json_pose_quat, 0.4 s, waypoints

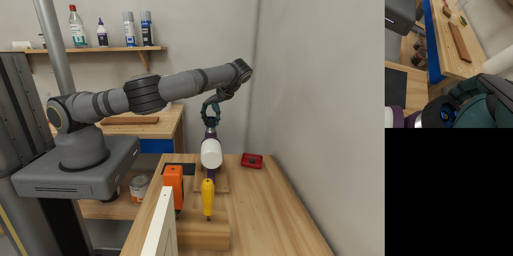R 466 193 229, 1 1 -100, -75 66 0, 45, tips 12 10 105, 18 68 105, 4 68 105. Base. Camera 452 -501 486, -8 92 -38, 100 7 -2
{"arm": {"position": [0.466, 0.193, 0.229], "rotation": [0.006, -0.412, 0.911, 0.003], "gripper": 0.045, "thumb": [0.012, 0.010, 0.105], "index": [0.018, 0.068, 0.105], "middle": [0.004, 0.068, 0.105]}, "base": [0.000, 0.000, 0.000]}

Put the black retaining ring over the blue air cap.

{"arm": {"position": [0.466, 0.193, 0.223], "gripper": 0.030, "thumb": [0.013, 0.025, 0.103], "index": [0.018, 0.060, 0.105], "middle": [0.003, 0.062, 0.104]}}
